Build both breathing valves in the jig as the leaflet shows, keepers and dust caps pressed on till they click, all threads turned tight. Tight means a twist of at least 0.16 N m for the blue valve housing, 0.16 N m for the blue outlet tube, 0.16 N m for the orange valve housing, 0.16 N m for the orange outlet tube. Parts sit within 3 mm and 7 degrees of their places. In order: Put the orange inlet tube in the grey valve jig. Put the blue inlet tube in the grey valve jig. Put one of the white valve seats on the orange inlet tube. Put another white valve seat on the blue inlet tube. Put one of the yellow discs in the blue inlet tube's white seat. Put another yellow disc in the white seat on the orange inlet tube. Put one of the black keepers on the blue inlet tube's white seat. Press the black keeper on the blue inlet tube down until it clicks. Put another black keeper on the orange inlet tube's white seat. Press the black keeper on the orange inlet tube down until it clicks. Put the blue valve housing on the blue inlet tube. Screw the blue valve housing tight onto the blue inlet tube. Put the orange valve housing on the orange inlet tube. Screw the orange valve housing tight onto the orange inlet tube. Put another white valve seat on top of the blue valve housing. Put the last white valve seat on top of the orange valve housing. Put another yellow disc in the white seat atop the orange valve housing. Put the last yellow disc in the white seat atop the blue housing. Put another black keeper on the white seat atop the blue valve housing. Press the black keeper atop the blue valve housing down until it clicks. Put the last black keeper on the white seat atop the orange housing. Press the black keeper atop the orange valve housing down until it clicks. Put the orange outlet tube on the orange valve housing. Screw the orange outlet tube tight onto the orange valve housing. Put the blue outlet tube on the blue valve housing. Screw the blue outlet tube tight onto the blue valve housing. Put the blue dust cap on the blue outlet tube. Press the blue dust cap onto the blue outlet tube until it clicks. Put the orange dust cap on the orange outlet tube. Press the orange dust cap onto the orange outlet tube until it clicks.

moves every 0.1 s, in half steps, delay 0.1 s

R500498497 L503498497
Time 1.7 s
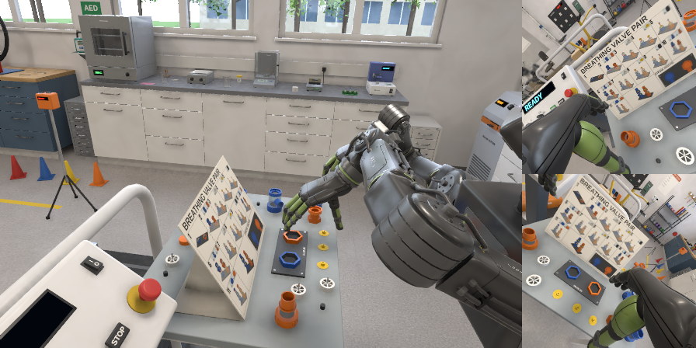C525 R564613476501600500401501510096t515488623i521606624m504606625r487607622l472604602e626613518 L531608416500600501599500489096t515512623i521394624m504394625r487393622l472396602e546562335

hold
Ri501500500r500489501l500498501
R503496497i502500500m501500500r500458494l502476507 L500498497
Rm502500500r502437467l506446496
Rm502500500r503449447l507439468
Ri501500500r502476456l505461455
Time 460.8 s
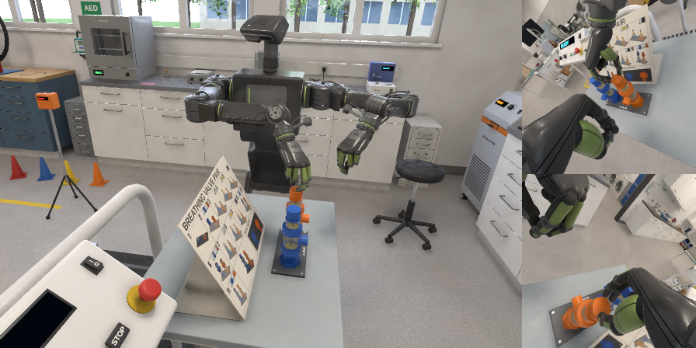C525 R528621486500600500548500412024t515528624i524568626m506567625r490540566l479539559e446575540 L568613500500600500578500563000t514456618i525454624m506451625r490457556l478458550e636576570

Rt500504500i500494500m500495500 Lt499510502i501494502r499500500l500500501
Rt500504500i500494500m500495500 Lr500501502l501501502
Rt500504500i500494500m500495500 Lt502485495i498507497m499508495r500502504l501502504
Rt500504500i500494500m500495500 Lt505466483i494518491m498518488
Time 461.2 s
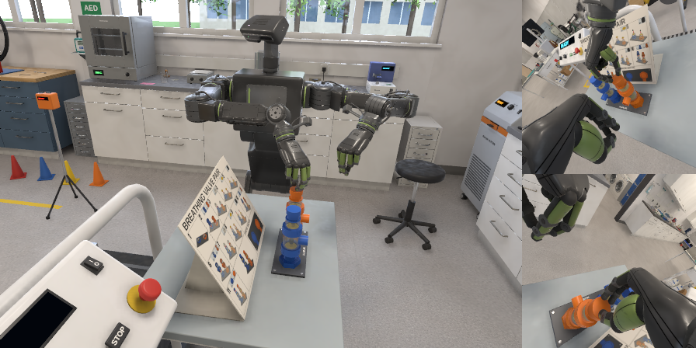C525 R528621486500600500548500412012t515533624i524560626m506561625r490540566l479539559e446575540 L568613500500600500578500563001t513465620i526448626m505449626r490457556l478458551e636576570

Rt500505500i500494500m500495500 Lt508459475i492522487m499522484r500500501l501500501
Rt500505500i500494500m500495500 Lt506469480i495517490m499517487r500499498l500499498
Rt500505500i500495500m500495500 Lt503476485i498515492m497513491
R498500504t500505500m500495500 Lt502483489i499510495m497510494r500499498
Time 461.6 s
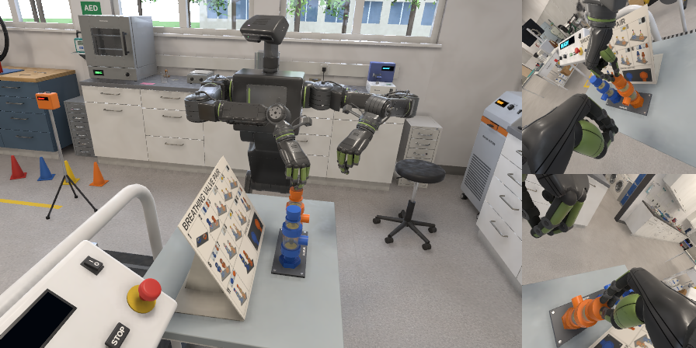C525 R528621486500600500548500412000t515539625i524553626m506554626r490540566l479539559e446575540 L568613500500600500578500563000t515454618i522453624m506453623r490458557l478458552e636576570

R497504503t500506498i499495498m500497498 Lt500491494i500506498m497506497r500499498l500499498
R497508503t502522491i497488495m499490495r500500498l500500498 Lt498498497i501501500m496502500r500499498
R498510501t503527487i496486494m499488493r500500497l501500497 Lt497506501i500495502m497498502r500499498l500499498
R498516501t506540475i494480489m498481488 Lt498512503i501494502m501495503l500500499
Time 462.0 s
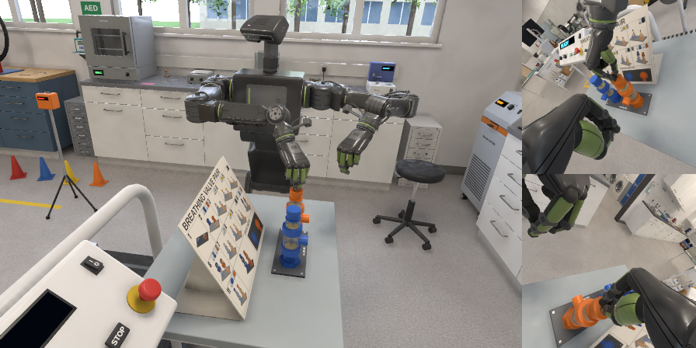C525 R528622486500600500548500412000t515544623i524549625m505550624r490540565l478539559e446576540 L568613500500600500578500563000t514455617i525453624m503454623r490457555l478457550e636576570

R497522503t508544467i492477486m499479485r500500497l501501497 Lr500501502l501501502
R497528503t509542468r500500497 Lt500499500i499502499m501501499r500502504l501502504
R494534502t508540469l500500498 Lt504475490i495514494m500513492r500502504l501502504
R493536504t508539471i494481488m498480486r500500497l500500498 Lt507460477i492522488m499521485r500500502l501501502
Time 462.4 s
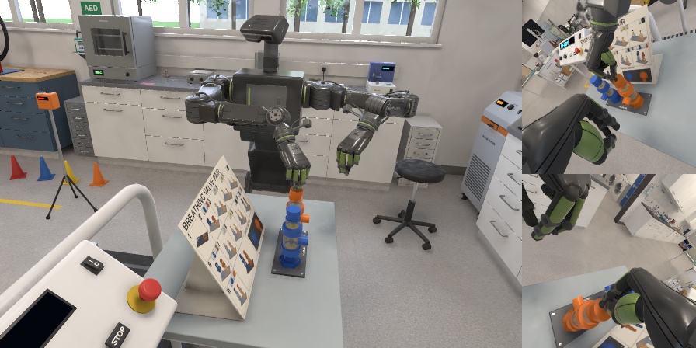C525 R529623486501600499548498413000t514549621i523545623m505548623r490540561l479540555e446577540 L568613500500600500578500563000t513462619i525450625m505451625r490458557l478459552e636576570

Rt507535475i495484490m499482488l500500498 Lt506464477i493518489m497519486r500499499l501500500
Rt507534477i495485491m499483489r500501497l500501498 Lt504471482i495512493m495516489r500499497l500499498
Rt507536475i495484491m498482488l500501498 Lt503478487i498509495m497512492
Rt508538472i494482490m499481487 Lt502486492i500506498m497508496r500499498l500499498
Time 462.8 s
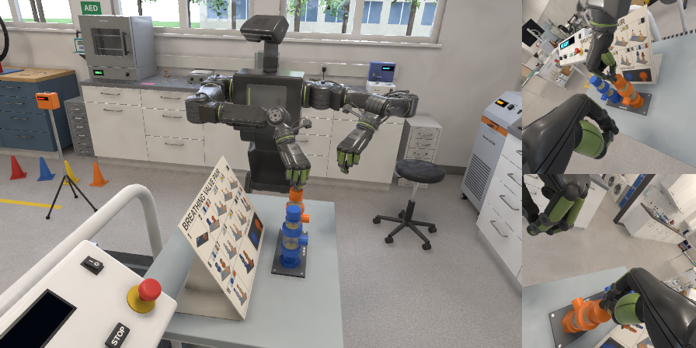C525 R529623486502600498548498413000t514549621i523545623m505548623r490541558l479541553e446577540 L568612500500600500578500563000t514455618i521454623m507452624r490457556l478459551e636576570

R491526505t508537473i494483490r500501499l500501499 Lt502494496i504504499m497505498r500499498l500499498
R491508505t507534476i495484491m498483488 Lt502502499i507501500m499501500r500499498
R494494505t507533478i495485491m499483489r499502499 Lt500511502i503494502m502496502r499499498l500499498
R495480504t507533477 Lt499511503m502496503r499500501l500500501
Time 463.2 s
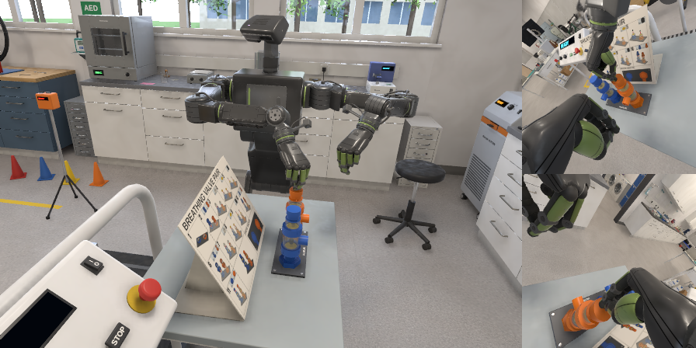C525 R528623486500600500548500412000t515549621i523546624m506548623r490542557l478542551e446576540 L568613500500600500578500563000t514457617i525453624m503452624r490456554l478458549e636576570

R497474505t506533478 Lt499508503m501497502r500501503l501501503
R498480507t507535476i494482490m499482488 Lt502485495i497508497m500508495r500502505l501502505
Rt507537473i494481488m499481487 Lt506465483i493519491m499518488
Rt507536474i494481489 Lt508459474i492523487m499522484r500500501l501500501
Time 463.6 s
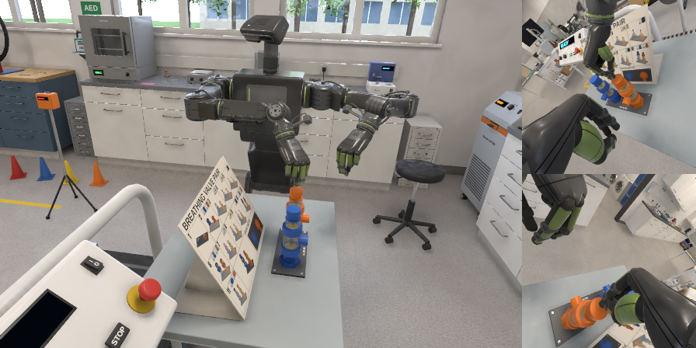C525 R528619486500600500548500412000t515550621i523547624m505548623r490543556l478542551e446574540 L568613500500600500578500563000t514458618i524452625m504452624r490458558l478459553e636576570

Rt507533478i494483491m499483489r500501499l500500499 Lt505469480i495517490m499517488r500499498l500499498
Rt505528481i496486493m499486491r500501498l500501498 Lt503476485i497514492m497514491
Rt502520488i498491496m499490495 Lt502484490i499510495m498510494r500499498
Rt501512493i500494498m499494498r500501498l500501498 Lt500491494i501507498m498506497r500499498l500499498
